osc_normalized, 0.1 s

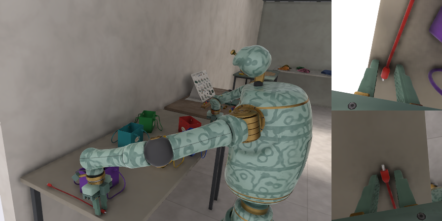R 405 -620 13, 1 -15 -99, -100 -4 0, 26. L 506 480 13, -15 0 -99, 2 -100 0, 26. Base. Camera -51 1084 688, 43 -85 -31, -88 -47 6

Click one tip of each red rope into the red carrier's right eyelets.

[0.000, 0.000, 0.000, 0.000, 0.000, 0.000, 0.53, 0.000, 0.000, 0.000, 0.000, 0.000, 0.000, 0.52, 0.000, 0.000, 0.000]
